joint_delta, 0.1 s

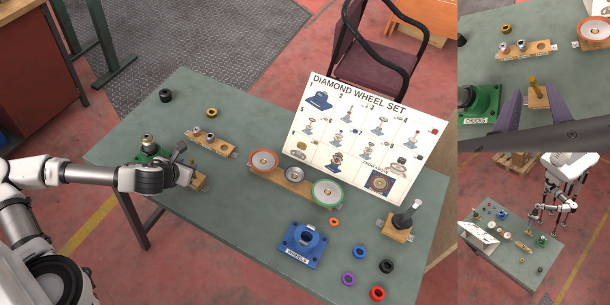R joints -89 95 86 140 131 76 -77, 690 158 147, 69 26 -67, 34 -94 -2, 36. Torso joints 666. Base. Camera 331 -361 1007, 44 42 -79, 69 -72 0

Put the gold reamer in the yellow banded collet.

R510490516490515500493500 B500500500
